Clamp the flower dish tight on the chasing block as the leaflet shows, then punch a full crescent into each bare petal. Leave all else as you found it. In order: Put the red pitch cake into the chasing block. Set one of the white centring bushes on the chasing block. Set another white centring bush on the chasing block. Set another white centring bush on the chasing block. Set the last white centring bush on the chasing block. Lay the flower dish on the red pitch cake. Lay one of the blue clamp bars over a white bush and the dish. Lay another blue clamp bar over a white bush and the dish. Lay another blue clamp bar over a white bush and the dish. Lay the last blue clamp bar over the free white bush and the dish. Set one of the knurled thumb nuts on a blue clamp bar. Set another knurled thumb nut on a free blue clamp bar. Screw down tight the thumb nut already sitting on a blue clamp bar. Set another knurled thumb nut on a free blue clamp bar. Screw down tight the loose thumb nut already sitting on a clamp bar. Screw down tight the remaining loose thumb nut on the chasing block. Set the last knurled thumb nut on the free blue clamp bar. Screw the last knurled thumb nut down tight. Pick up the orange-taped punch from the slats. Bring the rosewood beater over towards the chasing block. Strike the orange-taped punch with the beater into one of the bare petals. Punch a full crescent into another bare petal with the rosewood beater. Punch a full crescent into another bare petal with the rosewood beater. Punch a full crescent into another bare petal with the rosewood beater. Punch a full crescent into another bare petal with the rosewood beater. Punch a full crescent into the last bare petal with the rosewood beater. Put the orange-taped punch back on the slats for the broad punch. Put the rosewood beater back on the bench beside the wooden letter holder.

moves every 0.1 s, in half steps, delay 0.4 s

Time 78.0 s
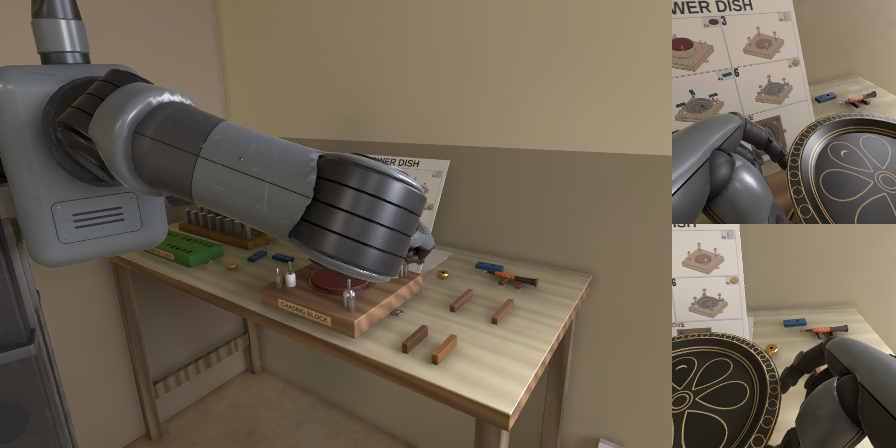C517 R523581462468582548588507547033t517512623i527580625m506544575r487540567e502524338 L493581506537582456427496431033t517488624i527420625m506456575r487460567e370555521

R495528504t502501500 L499528496
R497508503500498500500i500498501
Li500500499
hold
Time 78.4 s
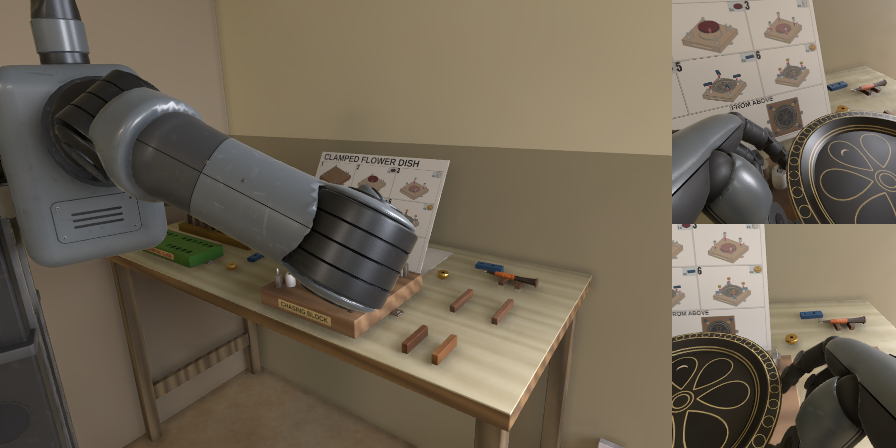C517 R514587465468582548588506548033t517512624i527580624m506544575r487540567e501532341 L483587509536582456428495431033t516488624i527420625m506456575r487460567e357552520

Rt502501499
R497500503 L503500497t503499499i500501500
R497506503 L503508497
R497514503 L501514496
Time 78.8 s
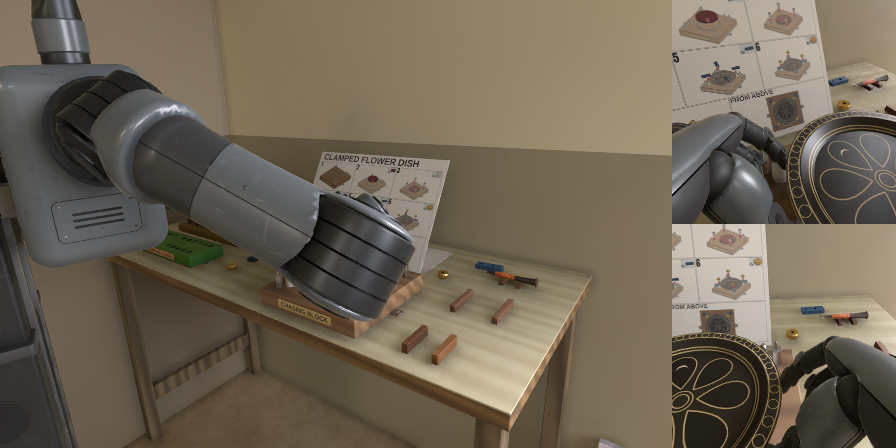C517 R514589465468582547587506548033t517513624i527580625m506544575r487540567e500534341 L483589509536582456428495431033t517488624i527420625m506456575r487460567e357553519

R497520503t502500500 L501520496
R495522504 L501524496
R494524502i500498499 L501526496t502499501
R496524501 L501522496i500501501
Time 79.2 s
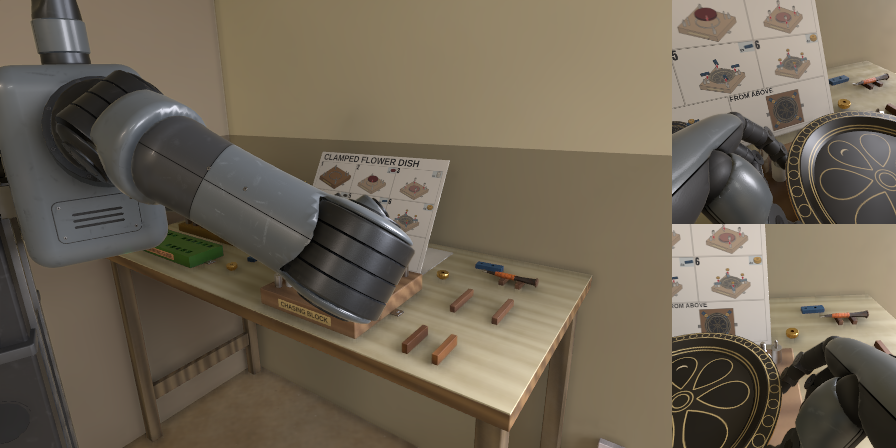C517 R514591465468582548587506548033t517513623i527580625m506544575r487540567e500535341 L483591509536582456428495431033t517487623i527420624m506456575r487460567e357554518

R497520503t502500501 L501518496
R497514503e500506506 L501514497
R497510503i500499500e501504504 L501512497e501502497
R499510503e499506503 L501510496e502502499
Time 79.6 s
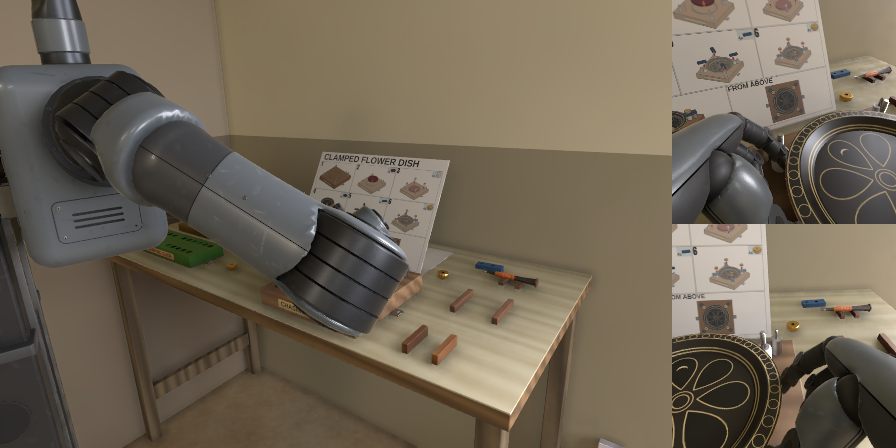C517 R514596465468582548587506548033t517512623i527580625m506544575r487540567e499538342 L483596509536582456428495431033t517487623i527420625m506456575r487460567e357555517

R498506501t501501500e498504501 L499504498
R499500498t501502500e499500498 L498500501
R502498495e499498496 L497498503t502500500i500501499
R504500492i500500501e501496496 L496500506t502500500
